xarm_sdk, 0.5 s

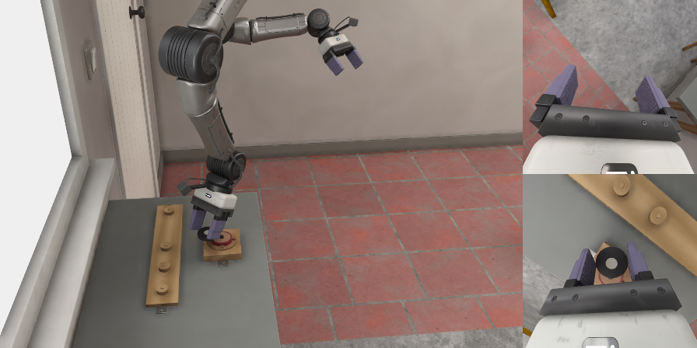R -154 -451 79, -35 -35 -87, -71 71 0, 51. L 314 131 265, 47 -60 -64, -75 -66 6, 94. Base. Camera -108 -1610 911, 7 86 -51, 100 -9 -1
right.set_servo_cartesian([-154.0, -451.2, 78.8, -179.9, -29.7, -135.1])
right.set_gripper_position(463)
left.set_servo_cartesian([314.4, 131.3, 264.6, 174.6, -49.9, -44.8])
left.set_gripper_position(850)
base.move(0.0, 0.0, 0.0)

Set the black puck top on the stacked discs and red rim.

right.set_servo_cartesian([-121.5, -432.7, 64.9, -180.0, -29.7, -135.0])
right.set_gripper_position(461)
left.set_servo_cartesian([314.3, 131.5, 264.5, 174.6, -49.9, -44.8])
